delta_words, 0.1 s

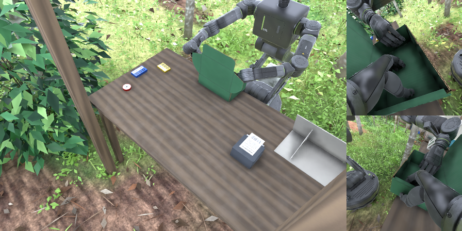R 243 1058 1267, 30 93 23, 77 -9 -64, 10, tips 15 38 122, 21 63 125, 4 63 124, -12 63 121, -28 63 109. L 341 1080 1119, 8 99 13, 75 3 -66, 74, tips 16 -1 124, 21 -90 125, 5 -90 124, -12 -91 122, -28 -93 108. Base. Camera 1898, -1 77 64, 100 1 0

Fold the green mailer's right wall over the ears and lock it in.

R left 1 up 4 near 1 tipaway 0 close 10t504521491i499483494m500495499r500497499l501501501 L right 3 down 15 tipright 1 close 3t499497501i500500500m499500501l500500500 B500500500
